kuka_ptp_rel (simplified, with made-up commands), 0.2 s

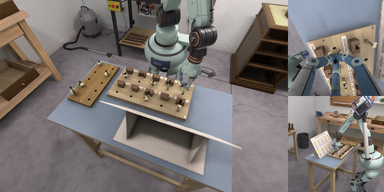R joints -33 11 122 -13 37 87, 321 211 77, 5 -1 -100, 72 -69 5, 3, tips 0 -11 147, 8 4 146, -8 4 147. Torso joints 215. Base. Camera 845 191 612, -57 -23 -79, -36 93 -1

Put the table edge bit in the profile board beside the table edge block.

PTP_REL {A1 -0.13, A2 0.79, A3 0.14, A4 -0.33, A5 -0.87, A6 0.51}
GRIP(0.3)
